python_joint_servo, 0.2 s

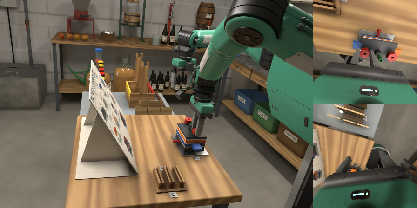R joints 91 90 -90 130 -89 91 101, 388 -430 169, 0 0 -100, -87 -49 0, 90. L joints 113 -8 -119 106 106 -55 105, 394 -127 96, 1 1 -100, 4 -100 -1, 30. Torso joints 662. Camera 708 642 529, -18 -90 -39, -98 15 10
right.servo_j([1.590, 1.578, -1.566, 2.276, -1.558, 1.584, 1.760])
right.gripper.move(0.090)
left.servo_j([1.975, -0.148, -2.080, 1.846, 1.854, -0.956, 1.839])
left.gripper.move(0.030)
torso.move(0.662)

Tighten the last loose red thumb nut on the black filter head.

right.servo_j([1.588, 1.579, -1.568, 2.277, -1.561, 1.581, 1.761])
left.servo_j([1.923, -0.123, -2.043, 1.841, 1.814, -1.015, 1.369])
left.gripper.move(0.000)
torso.move(0.663)
